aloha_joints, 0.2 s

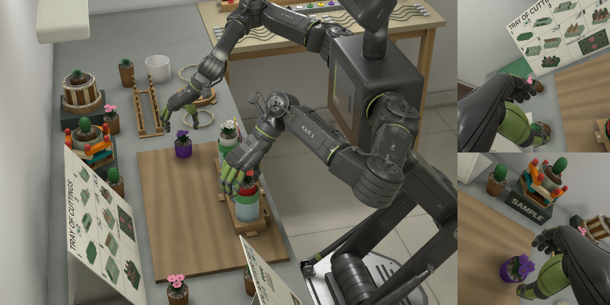R joints 103 51 -112 107 -122 63 -105, 539 -238 121, -1 0 -100, 99 -14 -1, 72, tips 15 4 125, 21 91 125, 4 91 126, -13 91 122, -28 92 108. L joints 107 61 -86 124 70 -93 77, 452 255 264, 1 0 -100, -95 -30 -1, 66, tips 15 -6 125, 21 -87 126, 4 -88 126, -12 -88 122, -27 -89 109. Torso joints 386. Base. Camera 707 1524 1301, -14 -80 -59, -98 20 -4
[1.874, 1.071, -1.503, 2.158, 1.229, -1.630, 1.344, 0.69, 0.015, -0.006, 0.125, 0.021, -0.087, 0.126, 0.004, -0.088, 0.126, -0.012, -0.088, 0.122, -0.027, -0.089, 0.109, 1.802, 0.898, -1.958, 1.875, -2.133, 1.095, -1.829, 0.75, 0.015, 0.004, 0.125, 0.021, 0.091, 0.125, 0.004, 0.091, 0.126, -0.013, 0.091, 0.122, -0.028, 0.092, 0.108, 0.386, 0.000, 0.000, 0.000]

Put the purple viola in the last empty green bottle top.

[1.874, 1.070, -1.503, 2.157, 1.230, -1.631, 1.344, 0.69, 0.015, -0.005, 0.124, 0.021, -0.087, 0.126, 0.004, -0.088, 0.126, -0.012, -0.088, 0.122, -0.027, -0.089, 0.109, 1.795, 0.899, -1.960, 1.873, -2.137, 1.085, -1.836, 0.75, 0.015, 0.003, 0.125, 0.021, 0.090, 0.125, 0.004, 0.091, 0.126, -0.013, 0.088, 0.122, -0.028, 0.089, 0.109, 0.386, 0.000, 0.000, 0.000]
